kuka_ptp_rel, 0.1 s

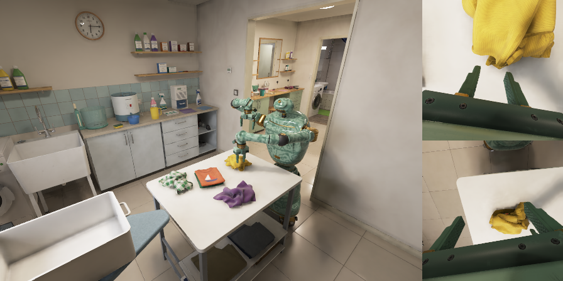R joints 148 43 -93 114 -96 124 -159, 412 -172 1075, 1 0 -100, -16 99 0, 110. L joints 110 -4 -88 44 -127 116 -97, 642 -4 887, 0 1 -100, -96 30 1, 44. Torso joints 178. Base. Camera 1607 932 1637, -54 -74 -40, -80 60 -2

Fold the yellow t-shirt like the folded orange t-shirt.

R: PTP_REL {A1 -0.43, A2 -0.02, A3 -0.14, A4 0.06, A5 -0.11, A6 -0.33, A7 0.14}
L: PTP_REL {A1 -2.08, A2 0.19, A3 0.56, A4 -0.60, A5 -1.16, A6 -1.29, A7 -0.19}
L: GRIP(39.0)
SET_torso({t1 2.0})
